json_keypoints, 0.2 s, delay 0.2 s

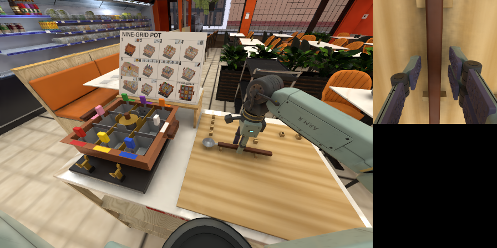R 619 -54 945, 0 0 -100, 99 11 0, 36. Base. Camera 235 31 1343, 71 27 -65, 36 -93 0
{"arm": {"points": [619.3, -54.0, 1064.9, 591.2, -57.2, 944.9, 647.3, -50.8, 944.8]}, "base": [0.0, 0.0, 0.000]}

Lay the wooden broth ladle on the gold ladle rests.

{"arm": {"points": [619.3, -54.0, 1064.9, 609.1, -55.1, 944.9, 629.4, -52.8, 944.9]}}
